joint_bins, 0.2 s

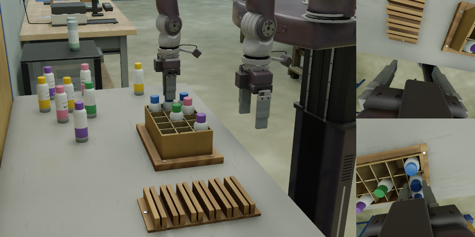R joints -5 56 14 117 -1 -6 15, 361 -161 138, 1 0 -100, -15 -99 0, 35. L joints 11 18 53 109 -5 -1 -15, 303 238 196, 1 0 -100, -15 -99 0, 94. Torso joints 947. Base. Camera 906 1162 625, -37 -85 -37, -92 40 0

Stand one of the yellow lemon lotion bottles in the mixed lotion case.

136 111 126 140 123 135 125 94 128 128 128 128 128 128 128 254 128 128 128 128
